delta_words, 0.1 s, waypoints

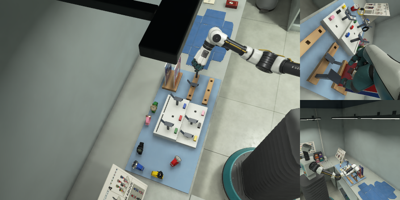R 205 1229 918, -33 94 13, -36 1 -93, 23, tips 15 20 124, 15 73 125, 6 44 74, -10 41 66, -22 40 59. Base. Camera 1397, -6 87 49, 100 7 0

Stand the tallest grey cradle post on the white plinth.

R right 12 down 8 away 19 tipaway 0 close 1t500500500i500500500m501500500r500500500l500500500 B500500500
